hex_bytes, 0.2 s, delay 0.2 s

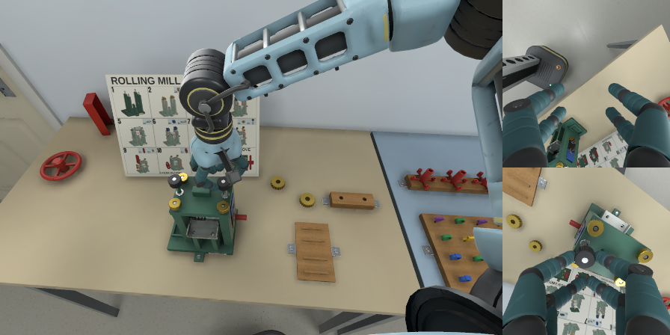R -64 405 301, -4 100 8, -90 0 -43, 21, tips 19 -20 131, 19 17 130, -19 7 127, -19 -6 127. L -460 357 85, 1 100 0, -72 1 70, 56, tips 19 36 131, 19 -36 131, -19 -36 131, -19 36 131. Base. Camera 1485, 0 78 62, 100 0 0

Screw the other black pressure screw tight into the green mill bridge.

800800800800800800B088007E380B80080E8068008628278007A38288008008008008008007EB800800800800800800800800800800800800800800800
